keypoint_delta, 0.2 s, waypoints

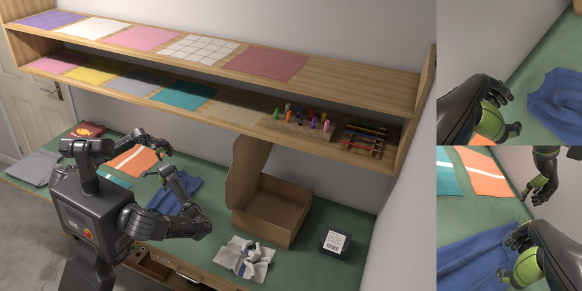R -263 1238 1401, -1 100 7, -16 -7 98, 40, tips 15 19 124, 21 74 125, 4 74 125, -12 75 122, -28 77 109. L -285 1223 1613, 10 99 5, -77 11 -63, 39, tips 15 -20 124, 21 -74 125, 4 -74 125, -12 -74 122, -28 -76 109. Base. Camera 1384, 0 58 82, 100 0 0

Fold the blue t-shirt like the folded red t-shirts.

R500499498498500504500500495t500501500i500499500m500500500r500499500l500499500 L499499498497500497504499503t500500500i500501500m500501500r500500500l500501500 B513518556
